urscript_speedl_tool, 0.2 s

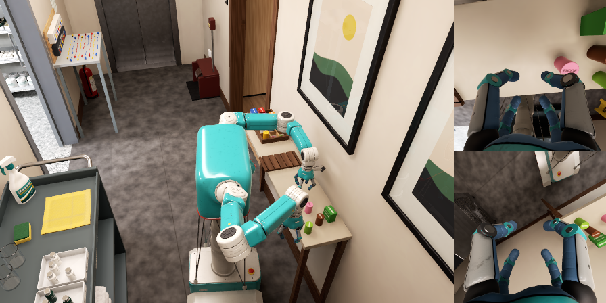R 248 1147 841, 0 100 -1, 89 0 45, 59, tips 0 -36 123, 36 0 123, 0 36 123, -36 0 123. L 397 1304 1261, 1 100 0, 80 -1 -60, 50, tips 0 32 123, 32 0 123, 0 -32 123, -31 0 123. Base. Camera 2276, 0 65 76, 100 1 0

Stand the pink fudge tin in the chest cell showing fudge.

speedl(in_tool([0.000, 0.000, 0.000, 0.00, 0.00, 0.00]), a=5) # right
rq_move(134) # right
set_thumb([0.000, 0.000, 0.000]) # right
set_index([0.000, 0.000, 0.000]) # right
set_middle([0.000, 0.000, 0.000]) # right
set_ring([0.000, 0.000, 0.000]) # right
speedl(in_tool([-0.149, 0.190, 0.029, 0.04, -0.04, 0.02]), a=5) # left
rq_move(153) # left
set_thumb([0.000, 0.000, 0.000]) # left
set_index([0.000, 0.000, 0.000]) # left
set_middle([0.000, 0.000, 0.000]) # left
set_ring([0.000, 0.000, 0.000]) # left
set_base([0.000, 0.000, 0.00])
